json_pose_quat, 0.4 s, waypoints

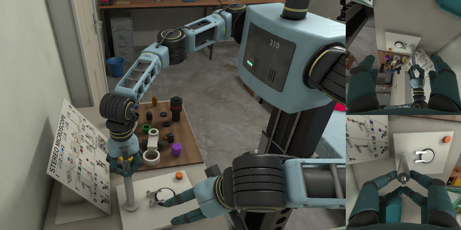R 557 31 229, -1 0 -100, -100 8 1, 19, tips 18 -17 130, 19 18 131, -19 5 126, -19 -5 126. L 444 275 347, 6 -54 -84, 99 12 0, 112, tips 19 66 131, 19 -66 131, -19 -66 131, -19 66 131. Base. Camera 623 567 811, -29 -75 -59, -93 36 1
{"right": {"position": [0.557, 0.031, 0.229], "rotation": [0.001, 0.677, -0.736, -0.004], "gripper": 0.019, "thumb": [0.018, -0.017, 0.130], "index": [0.019, 0.018, 0.131], "middle": [-0.019, 0.005, 0.126], "ring": [-0.019, -0.005, 0.126]}, "left": {"position": [0.444, 0.275, 0.347], "rotation": [0.212, 0.637, 0.716, -0.191], "gripper": 0.112, "thumb": [0.019, 0.066, 0.131], "index": [0.019, -0.066, 0.131], "middle": [-0.019, -0.066, 0.131], "ring": [-0.019, 0.066, 0.131]}, "base": [0.000, 0.000, 0.000]}

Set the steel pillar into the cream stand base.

{"right": {"position": [0.574, 0.018, 0.229], "rotation": [-0.002, 0.185, -0.983, -0.004], "gripper": 0.004, "thumb": [0.019, 0.015, 0.112], "index": [0.019, -0.029, 0.094], "middle": [-0.019, -0.027, 0.100], "ring": [-0.019, 0.027, 0.101]}}
